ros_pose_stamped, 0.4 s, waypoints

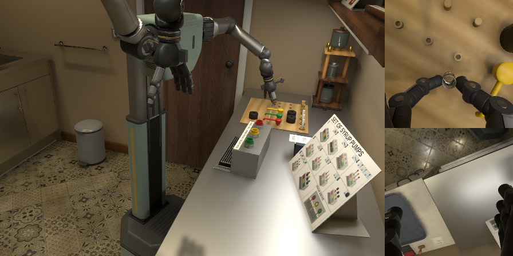R 450 -498 1321, 0 0 -100, 0 100 0, 126, tips 0 -75 145, 23 74 147, 0 74 147, -23 74 147. L 351 665 921, 26 22 -94, 66 -75 0, 15, tips 0 17 144, 23 -95 136, 0 -15 146, -23 -94 136. Base. Camera 974 -1141 1626, -51 74 -44, 82 58 3
right_pose: {position: {x: 0.4497, y: -0.4979, z: 1.3208}, orientation: {x: 0.000, y: -1.000, z: 0.000, w: 0.001}}
right_gripper: {position: 0.1261}
right_thumb: {thumb_x: 0.0000, thumb_y: -0.0753, thumb_z: 0.1451}
right_index: {index_x: 0.0230, index_y: 0.0736, index_z: 0.1467}
right_middle: {middle_x: 0.0000, middle_y: 0.0736, middle_z: 0.1467}
right_ring: {ring_x: -0.0230, ring_y: 0.0736, ring_z: 0.1467}
left_pose: {position: {x: 0.3507, y: 0.6648, z: 0.9214}, orientation: {x: -0.921, y: -0.350, z: -0.163, w: 0.060}}
left_gripper: {position: 0.0147}
left_thumb: {thumb_x: 0.0000, thumb_y: 0.0172, thumb_z: 0.1444}
left_index: {index_x: 0.0230, index_y: -0.0948, index_z: 0.1355}
left_middle: {middle_x: 0.0000, middle_y: -0.0151, middle_z: 0.1458}
left_ring: {ring_x: -0.0230, ring_y: -0.0941, ring_z: 0.1364}
base: {forward: 0.0000, left: 0.0000, turn_left: 0.000}

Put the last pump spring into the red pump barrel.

right_pose: {position: {x: 0.4489, y: -0.4979, z: 1.3210}, orientation: {x: 0.000, y: -1.000, z: -0.001, w: 0.001}}
left_pose: {position: {x: 0.3614, y: 0.6138, z: 0.9749}, orientation: {x: -0.918, y: -0.357, z: -0.163, w: 0.060}}
left_gripper: {position: 0.0003}
left_thumb: {thumb_x: 0.0000, thumb_y: 0.0097, thumb_z: 0.1423}
left_index: {index_x: 0.0230, index_y: -0.0830, index_z: 0.1428}
left_middle: {middle_x: 0.0000, middle_y: -0.0050, middle_z: 0.1416}
left_ring: {ring_x: -0.0230, ring_y: -0.0888, ring_z: 0.1400}
